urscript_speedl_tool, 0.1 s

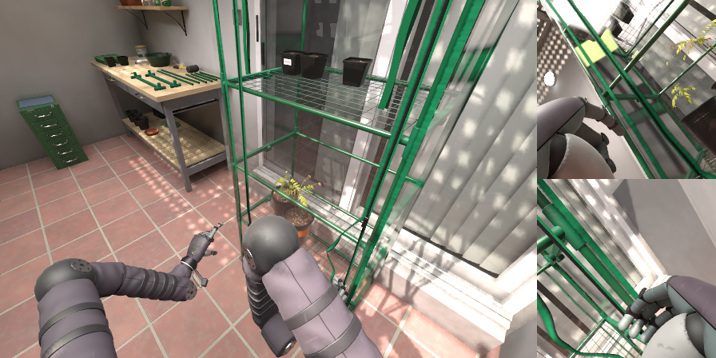R 190 733 422, 23 28 93, 97 1 -24, 59, tips 15 5 139, 21 78 140, 4 79 140, -13 79 136, -28 82 121. L -218 809 646, 37 50 78, -22 87 -45, 82, tips 15 25 137, 15 -109 140, 7 -35 79, -9 -33 70, -22 -32 63. Camera 1355, 0 60 80, 100 0 0

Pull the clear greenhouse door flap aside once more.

speedl(in_tool([0.102, -0.020, 0.082, 0.00, 0.09, -0.02]), a=5) # right
rq_move(124) # right
set_thumb([0.000, 0.000, 0.000]) # right
set_index([0.000, 0.000, 0.000]) # right
set_middle([0.000, 0.000, 0.000]) # right
set_ring([0.000, 0.000, 0.000]) # right
set_little([0.000, 0.000, 0.000]) # right
speedl(in_tool([0.000, 0.000, 0.000, 0.00, 0.00, 0.00]), a=5) # left
rq_move(73) # left
set_thumb([0.000, 0.000, 0.000]) # left
set_index([0.000, 0.000, 0.000]) # left
set_middle([0.000, 0.000, 0.000]) # left
set_ring([0.000, 0.000, 0.000]) # left
set_little([0.000, 0.000, 0.000]) # left
